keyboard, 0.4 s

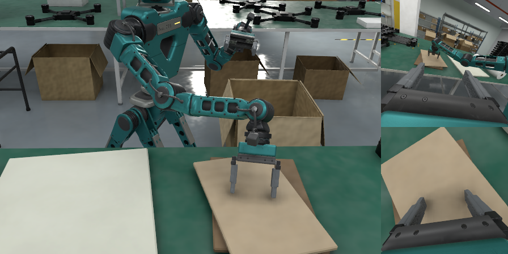R 171 592 698, -9 84 -53, -99 0 16, 94. L 191 391 1269, -18 7 -98, -98 -13 17, 94. Camera 635, 1 50 87, 100 -1 0

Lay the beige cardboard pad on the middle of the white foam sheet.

R> d8 f4 w58 k2 q4
